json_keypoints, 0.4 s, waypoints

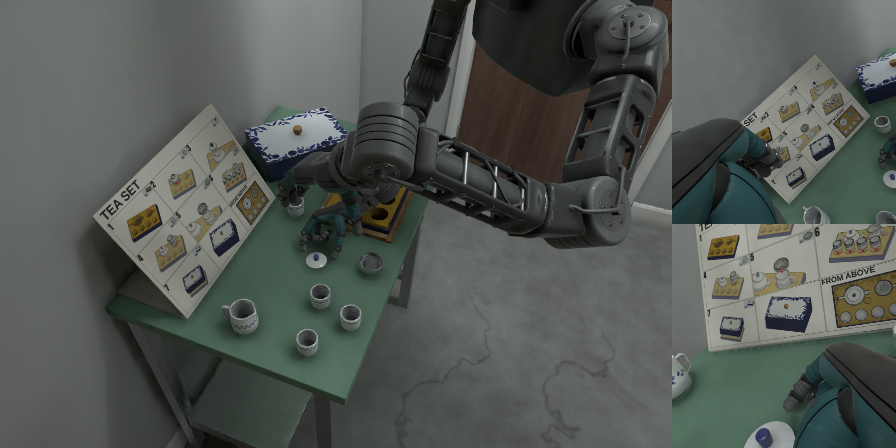R 523 25 23, 53 60 -60, 75 -66 0, 41, tips 15 8 125, 15 84 125, 6 44 74, -10 40 66. L 601 275 414, -1 -4 -100, -45 89 -3, 96, tips 15 12 123, 21 -106 124, 4 -106 125, -13 -107 122. Base. Camera 810 802 970, -27 -64 -72, -92 40 0
{"right": {"points": [459.9, -47.2, 95.3, 500.7, 44.8, 23.2, 546.1, 4.5, 23.0], "thumb": [15.3, 8.2, 124.7], "index": [15.1, 84.3, 125.2], "middle": [6.0, 43.7, 74.2], "ring": [-10.2, 40.5, 66.0]}, "left": {"points": [603.2, 279.9, 534.3, 575.3, 326.6, 412.6, 627.6, 223.1, 416.2], "thumb": [15.0, 12.0, 123.1], "index": [21.1, -105.6, 124.2], "middle": [4.0, -106.2, 125.3], "ring": [-12.5, -106.9, 121.5]}, "base": [0.0, 0.0, 0.000]}

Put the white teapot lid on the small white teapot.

{"right": {"points": [469.5, -36.4, 83.9, 511.9, 53.8, 11.6, 553.6, 16.9, 11.4], "thumb": [15.3, 10.9, 124.7], "index": [15.1, 83.0, 125.2], "middle": [6.1, 43.7, 74.5], "ring": [-10.2, 39.5, 66.0]}, "left": {"points": [603.3, 279.8, 534.5, 575.4, 326.4, 412.8, 627.7, 222.9, 416.5]}, "base": [-0.1, -0.2, 0.000]}
